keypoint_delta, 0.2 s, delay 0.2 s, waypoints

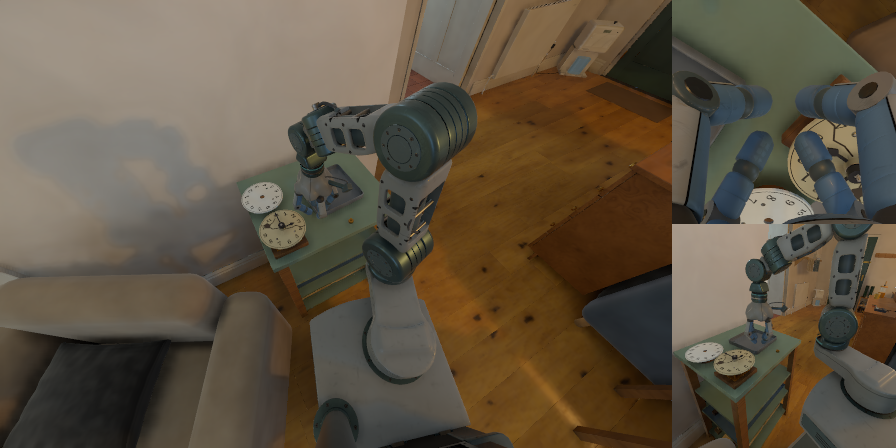R -60 585 453, 0 100 0, -93 0 -37, 31, tips 0 -25 157, 25 0 157, 0 25 157, -25 0 157. Base. Camera 712, 0 83 56, 100 0 0

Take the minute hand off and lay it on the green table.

R408492472497499471501499526t500500500i500500500m500499500r500500500 B500500500
